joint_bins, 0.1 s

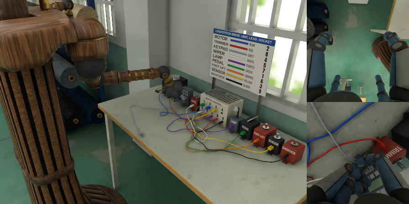R joints -69 61 92 95 -48 -62 -25, 793 -50 844, 51 -4 -86, 85 -7 52, 0, tips 0 32 125, 14 -4 167, -1 -29 69, -14 -4 167. L joints 107 95 -76 116 101 -100 142, 399 650 1162, 0 0 -100, 67 -74 0, 195, tips 0 110 179, 110 0 179, 0 -110 179, -110 0 179. Torso joints 340. Base. Camera -351 -1149 1640, 57 69 -45, 77 -64 -2

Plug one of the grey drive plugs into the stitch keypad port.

129 128 127 126 128 128 128 0 128 128 128 128 128 128 128 128 128 128 128 128 128 128 128 128 128 128 128 255 128 128 128 128 128 128 128 128 128 128 128 128 128 128 128 128
